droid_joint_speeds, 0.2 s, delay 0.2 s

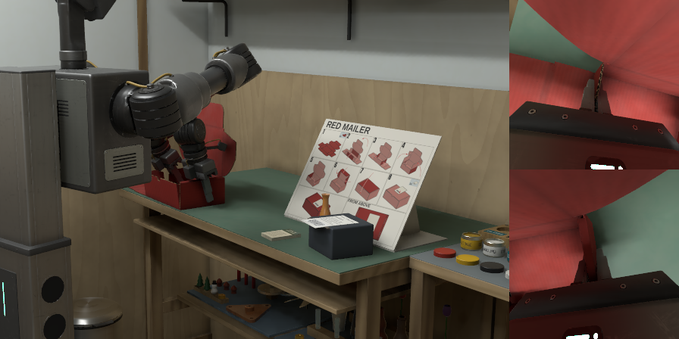R joints 105 -7 -119 99 -66 -4 28, 507 -6 28, 28 -7 -96, -24 -97 0, 10. L joints 97 33 -113 110 -54 -27 -32, 593 196 34, 50 -12 -86, -23 -97 0, 2. Torso joints 712. Base. Camera -1100 -1497 530, 76 62 -19, 63 -77 0

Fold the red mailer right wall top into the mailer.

[-0.02, -0.07, -0.07, 0.12, -0.07, -0.26, 0.21, 0.94, 0.00, -0.01, 0.00, 0.00, -0.01, 0.00, 0.01, 1.00, 0.000, 0.000, 0.000, 0.00]
